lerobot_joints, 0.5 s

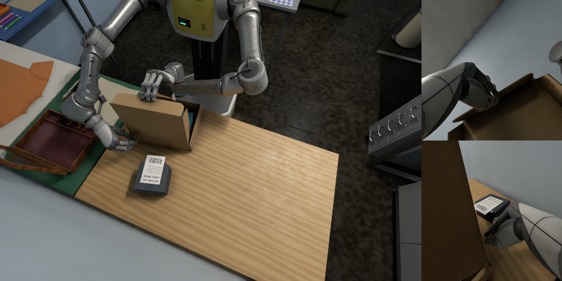R joints 71 29 -47 60 98 -62 6, 784 -15 78, -35 46 -82, 79 61 1, 0, tips 17 44 134, 25 55 136, 7 54 135, -11 55 132. L joints 77 41 -94 110 -41 -103 108, 681 59 274, 99 9 -11, -11 -2 -99, 0, tips 17 -42 134, 25 -57 135, 6 -57 135, -11 -57 131. Torso joints 581. Base. Camera 996 400 812, -40 -13 -90, -34 94 1
{"right_j1.pos": 71.1, "right_j2.pos": 29.1, "right_j3.pos": -46.8, "right_j4.pos": 59.7, "right_j5.pos": 97.9, "right_j6.pos": -62.0, "right_j7.pos": 6.4, "right_grip.pos": 0, "right_thumb_x.pos": 17.4, "right_thumb_y.pos": 44.0, "right_thumb_z.pos": 134.5, "right_index_x.pos": 24.7, "right_index_y.pos": 54.9, "right_index_z.pos": 135.6, "right_middle_x.pos": 6.6, "right_middle_y.pos": 54.2, "right_middle_z.pos": 135.1, "right_ring_x.pos": -11.3, "right_ring_y.pos": 55.2, "right_ring_z.pos": 131.7, "left_j1.pos": 77.4, "left_j2.pos": 41.1, "left_j3.pos": -93.8, "left_j4.pos": 110.2, "left_j5.pos": -41.2, "left_j6.pos": -103.0, "left_j7.pos": 107.8, "left_grip.pos": 0, "left_thumb_x.pos": 17.2, "left_thumb_y.pos": -42.4, "left_thumb_z.pos": 133.9, "left_index_x.pos": 24.7, "left_index_y.pos": -56.9, "left_index_z.pos": 134.6, "left_middle_x.pos": 6.0, "left_middle_y.pos": -57.5, "left_middle_z.pos": 134.9, "left_ring_x.pos": -11.0, "left_ring_y.pos": -57.3, "left_ring_z.pos": 131.2, "t1.pos": 580.5, "forward.pos": 0.0, "left.pos": 0.0, "turn_left.pos": 0.0}

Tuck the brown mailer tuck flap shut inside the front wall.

{"right_j1.pos": 71.2, "right_j2.pos": 29.0, "right_j3.pos": -46.7, "right_j4.pos": 59.6, "right_j5.pos": 97.9, "right_j6.pos": -62.0, "right_j7.pos": 6.4, "right_grip.pos": 0, "right_thumb_x.pos": 17.4, "right_thumb_y.pos": 47.8, "right_thumb_z.pos": 133.2, "right_index_x.pos": 24.1, "right_index_y.pos": 52.2, "right_index_z.pos": 134.6, "right_middle_x.pos": 6.5, "right_middle_y.pos": 54.2, "right_middle_z.pos": 134.9, "right_ring_x.pos": -11.3, "right_ring_y.pos": 55.1, "right_ring_z.pos": 131.7, "left_j1.pos": 74.8, "left_j2.pos": 41.0, "left_j3.pos": -90.6, "left_j4.pos": 111.8, "left_j5.pos": -43.1, "left_j6.pos": -101.8, "left_j7.pos": 104.4, "left_grip.pos": 0, "left_thumb_x.pos": 13.2, "left_thumb_y.pos": -55.2, "left_thumb_z.pos": 128.8, "left_index_x.pos": 23.7, "left_index_y.pos": -50.9, "left_index_z.pos": 132.6, "left_middle_x.pos": 6.0, "left_middle_y.pos": -50.4, "left_middle_z.pos": 131.9, "left_ring_x.pos": -11.0, "left_ring_y.pos": -55.3, "left_ring_z.pos": 130.2, "t1.pos": 579.8, "forward.pos": 0.1, "left.pos": 0.2, "turn_left.pos": 0.0}
